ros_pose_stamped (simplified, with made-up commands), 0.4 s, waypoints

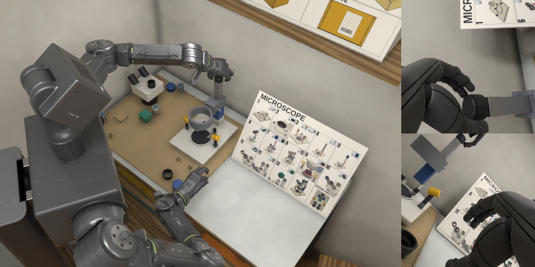R 397 142 88, 58 32 -75, 62 42 66, 55, tips 13 6 104, 20 73 105, 5 73 106, -8 34 55, -18 32 50. L 573 423 277, 16 43 -89, -93 36 0, 41, tips 13 -12 104, 20 -66 105, 5 -66 105, -8 -33 53, -18 -33 48. Base. Camera 149 -554 1278, 21 59 -78, 94 -34 0
right_pose: {position: {x: 0.3971, y: 0.1419, z: 0.0877}, orientation: {x: 0.445, y: 0.822, z: 0.300, w: 0.191}}
right_gripper: {position: 0.0545}
right_thumb: {thumb_x: 0.0129, thumb_y: 0.0058, thumb_z: 0.1043}
right_index: {index_x: 0.0196, index_y: 0.0728, index_z: 0.1052}
right_middle: {middle_x: 0.0049, middle_y: 0.0729, middle_z: 0.1056}
right_ring: {ring_x: -0.0080, ring_y: 0.0343, ring_z: 0.0553}
right_little: {little_x: -0.0176, little_y: 0.0324, little_z: 0.0504}
left_pose: {position: {x: 0.5729, y: 0.4228, z: 0.2775}, orientation: {x: -0.549, y: 0.801, z: 0.136, w: 0.196}}
left_gripper: {position: 0.0410}
left_thumb: {thumb_x: 0.0130, thumb_y: -0.0123, thumb_z: 0.1043}
left_index: {index_x: 0.0201, index_y: -0.0661, index_z: 0.1053}
left_middle: {middle_x: 0.0053, middle_y: -0.0657, middle_z: 0.1050}
left_ring: {ring_x: -0.0084, ring_y: -0.0335, ring_z: 0.0532}
left_little: {little_x: -0.0179, little_y: -0.0329, little_z: 0.0484}
base: {forward: 0.0000, left: 0.0000, turn_left: 0.000}

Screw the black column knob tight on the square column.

right_pose: {position: {x: 0.3969, y: 0.1422, z: 0.0877}, orientation: {x: 0.445, y: 0.822, z: 0.300, w: 0.191}}
right_gripper: {position: 0.0546}
right_thumb: {thumb_x: 0.0130, thumb_y: 0.0055, thumb_z: 0.1042}
right_index: {index_x: 0.0195, index_y: 0.0726, index_z: 0.1052}
right_middle: {middle_x: 0.0049, middle_y: 0.0728, middle_z: 0.1056}
right_little: {little_x: -0.0179, little_y: 0.0329, little_z: 0.0499}
left_pose: {position: {x: 0.5733, y: 0.4258, z: 0.2769}, orientation: {x: -0.556, y: 0.829, z: 0.037, w: 0.058}}
left_thumb: {thumb_x: 0.0131, thumb_y: -0.0121, thumb_z: 0.1043}
left_ring: {ring_x: -0.0084, ring_y: -0.0334, ring_z: 0.0557}
left_little: {little_x: -0.0175, little_y: -0.0330, little_z: 0.0489}
base: {forward: 0.0000, left: -0.0001, turn_left: 0.000}
